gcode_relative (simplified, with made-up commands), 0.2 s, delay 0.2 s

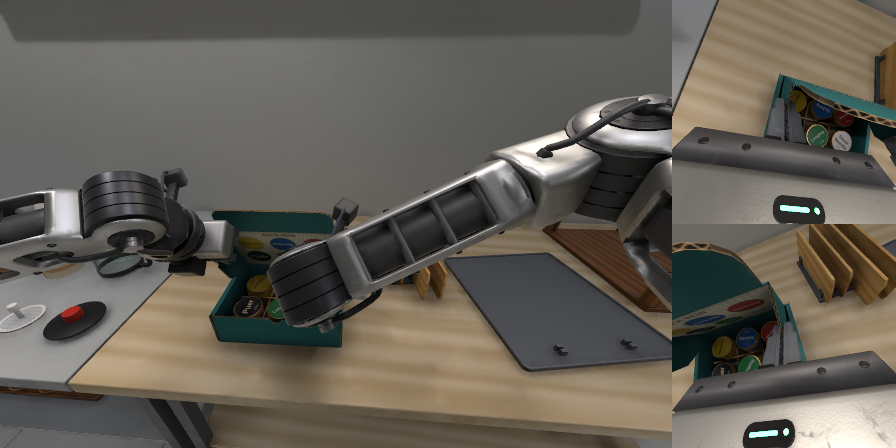R 466 -19 136, 79 -14 -60, -20 -98 -4, 2. L 496 174 148, 64 -6 -76, -6 -100 3, 2. Base. Camera 131 -5 416, 87 -5 -49, -5 -100 0

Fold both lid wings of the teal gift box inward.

T1 G91 G1 X-2.3 Y0.9 Z-3.4 A-0.4 B-2.0 C0.3 S3.0
T2 G91 G1 X-2.9 Y0.6 Z-2.6 A-0.4 B-1.8 C0.2 S3.0
